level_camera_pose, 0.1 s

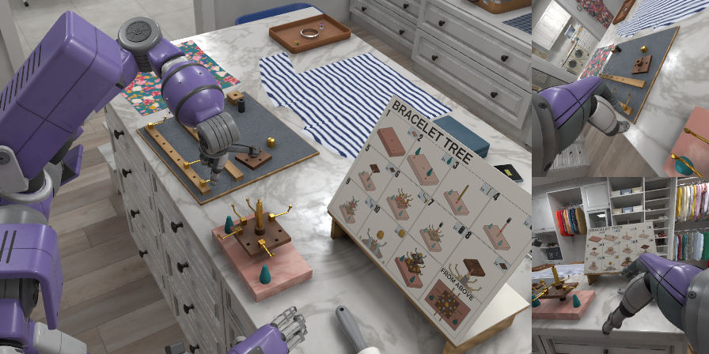R -6 863 612, 8 64 77, 88 -41 25, 96, tips 15 -12 123, 21 106 124, 4 106 125, -13 107 122. L -127 884 1059, -19 98 -2, 5 -1 -100, 10, tips 15 -29 124, 15 -64 126, 6 -44 74, -10 -40 66. Base. Camera 1904, 0 64 77, 100 0 0
R499716403508564577588459525096t500500500i500500500m500500500r500500500 L468721515481598498505499400010t500500500i500500500m500500500r500500500 B500500500

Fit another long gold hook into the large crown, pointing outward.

L461726523475596490534499406009i500501500m500501499
